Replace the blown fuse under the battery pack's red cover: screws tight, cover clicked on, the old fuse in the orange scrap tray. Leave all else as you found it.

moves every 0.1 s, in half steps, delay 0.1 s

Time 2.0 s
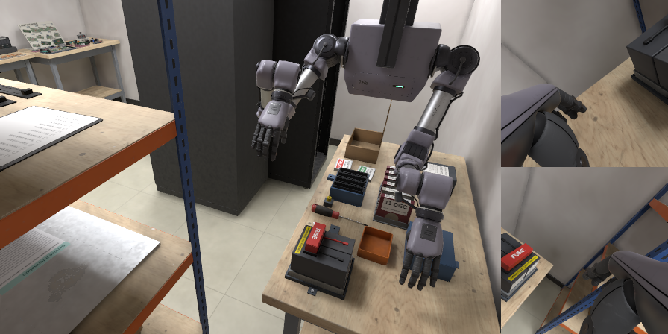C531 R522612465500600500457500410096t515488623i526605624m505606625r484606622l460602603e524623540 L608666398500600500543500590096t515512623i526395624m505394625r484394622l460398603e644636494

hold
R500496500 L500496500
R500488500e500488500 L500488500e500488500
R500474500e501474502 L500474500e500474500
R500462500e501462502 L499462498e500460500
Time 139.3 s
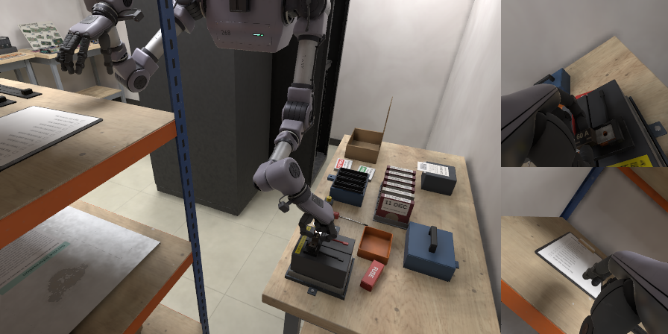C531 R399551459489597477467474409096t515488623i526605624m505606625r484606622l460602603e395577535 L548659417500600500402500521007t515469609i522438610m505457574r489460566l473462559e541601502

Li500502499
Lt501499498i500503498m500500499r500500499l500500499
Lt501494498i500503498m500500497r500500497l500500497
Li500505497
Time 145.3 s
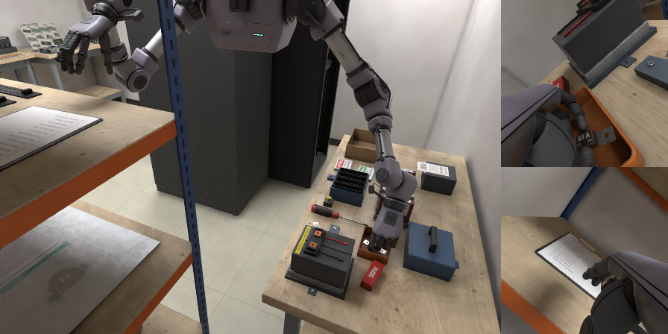C531 R399551459489597477467474409096t515488623i526605624m505606625r484606622l460602603e395577535 L602685434500600499553501585012t516473608i522435610m505457571r489459563l473463557e605585514

L502462499
L500454500
L499454503m500500501
L494466508503498501500
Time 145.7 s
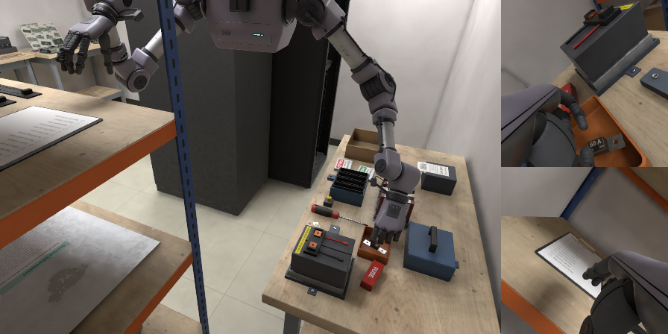C531 R399551459489597477467474409096t515488623i526605624m505606625r484606622l460602603e395577535 L602677434500600499553501585012t516472608i522435610m505456574r489460566l473462559e610580517

L486480515504496501500
L473494526508492499500
L464506537513488500500
L455514544513482500500
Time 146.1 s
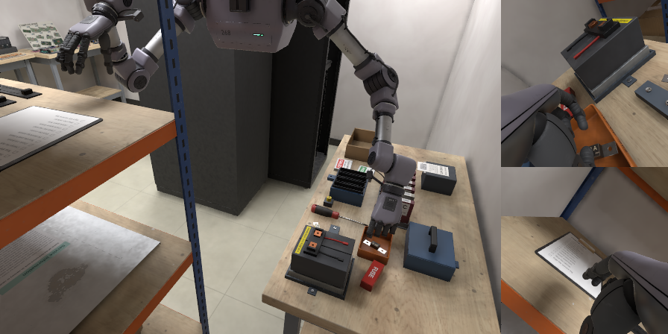C531 R399551459489597477467474409096t515488623i526605624m505606625r484606622l460602603e395577535 L599673438500600504549497587012t516472608i522435610m505456574r489460566l473462559e614577522

L451518545512480498500
L446516542510478497500
L445514539507476496500
L441510534505474496500
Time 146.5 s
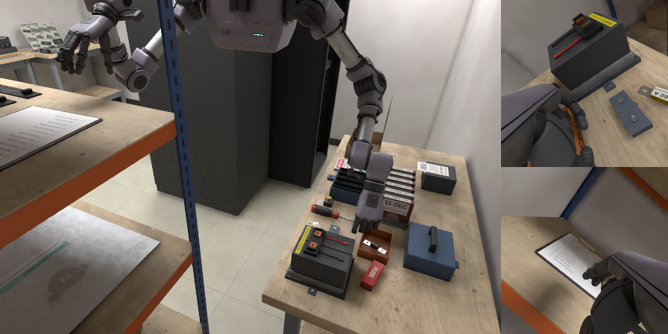C531 R399551459489597477467474409096t515488623i526605624m505606625r484606622l460602603e395577535 L588677447501599512536489593012t516472608i522435610m505456574r489460566l473462559e609583531

L440508530503470495500
L441502525499468496500
L440498522494468496500
L440494517491468497500
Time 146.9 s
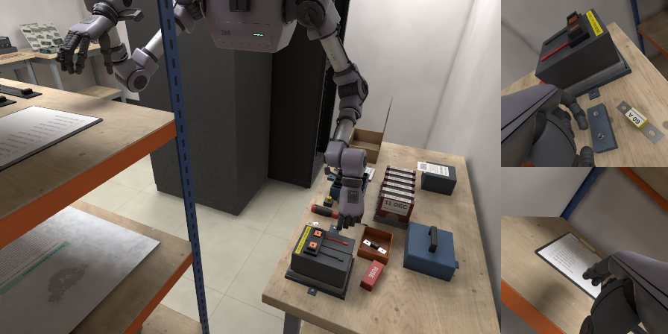C531 R399551459489597477467474409096t515488623i526605624m505606625r484606622l460602603e395577535 L576678454501599513515487598012t516472608i523435610m505456574r489460566l473462559e597591541

L441492513489466497500
L448496508487470498500
L457500503487474498500
L472510503489482499500
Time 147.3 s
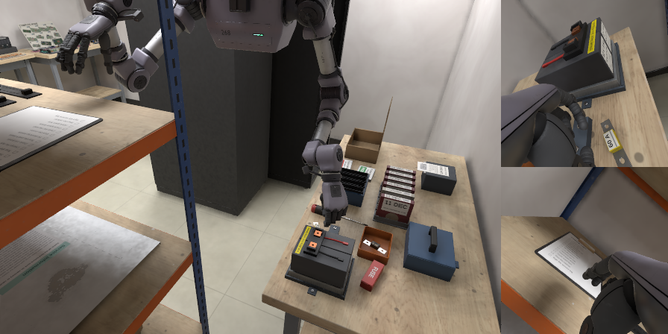C531 R399551459489597477467474409096t515488623i526605624m505606625r484606622l460602603e395577535 L565677456500600505492495600012t516472608i522435610m505456574r489460566l473462559e583597551

L482518502492488501500
L492514501
hold
hold
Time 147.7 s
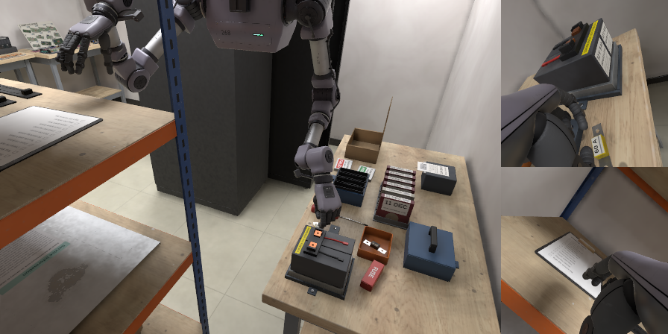C531 R399551459489597477467474409096t515488623i526605624m505606625r484606622l460602603e395577535 L561679456500600500485500599012t516472608i523435610m505456574r489460566l473462559e575599553

hold
hold
L498518501500502500500t500503500i500496500
L496534501500504500500t500505500i501494500
L494538502t500505500
